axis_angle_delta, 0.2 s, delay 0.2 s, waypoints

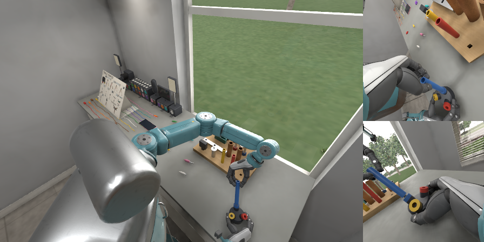R 458 155 18, -3 93 -37, 100 3 0, 60, tips 15 8 124, 24 84 125, 6 82 125. L 458 243 146, 0 -46 -89, 88 -42 21, 12, tips 17 -33 125, 25 -61 125, 6 -60 125. Base. Camera 286 -167 863, -11 75 -65, 99 9 -6

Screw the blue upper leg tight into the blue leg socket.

right position: 0.0 0.0 0.0; rotation: 0.25 0.26 0.93 0.1; gripper: 4.5; thumb: 0.2 2.1 -0.2; index: -0.1 -1.0 -0.1; middle: 0.0 -0.8 -0.1
left position: 0.1 0.0 0.0; rotation: 0.85 -0.29 0.45 0.3; gripper: 2.8; thumb: -0.1 0.8 0.0; index: -0.1 -0.9 0.0; middle: 0.0 -0.8 0.0
base: 0.0 0.0 0.0
